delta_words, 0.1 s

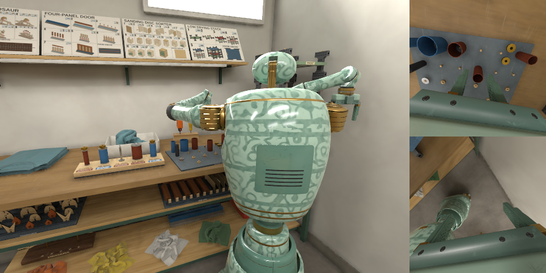R 704 178 1006, 0 100 0, 100 0 -7, 110. L 7 286 1296, -1 100 0, 94 1 33, 42. Base. Camera 445, 0 26 97, 100 1 0

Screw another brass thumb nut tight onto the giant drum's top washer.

R right 0 tipaway 0 L right 55 down 24 away 31 cw 1 tipright 1 B500500500
